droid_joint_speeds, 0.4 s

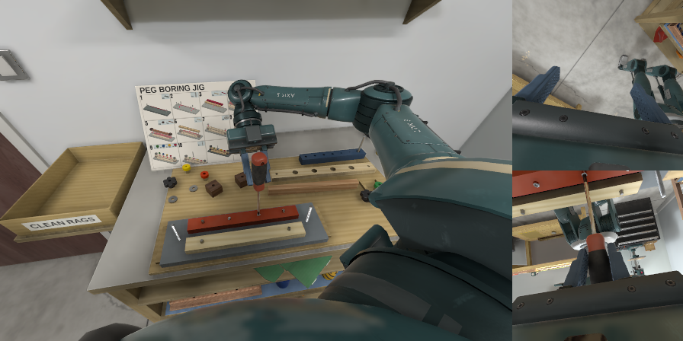R joints 87 53 -90 88 -46 112 -114, 356 -244 184, -73 30 -62, -37 -93 -1, 30. L joints 47 114 -32 108 111 -101 4, 271 514 289, 0 0 -100, 0 -100 0, 110. Torso joints 426. Base. Head -36 42. Camera 96 -49 501, 60 -44 -67, -59 -81 0

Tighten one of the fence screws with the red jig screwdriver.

[-0.02, 0.09, 0.02, 0.03, 0.05, -0.10, 0.10, 1.00, 0.00, 0.00, 0.00, 0.00, 0.00, 0.00, 0.00, 0.00, -0.001, 0.000, 0.000, 0.000, 0.00, 0.00]
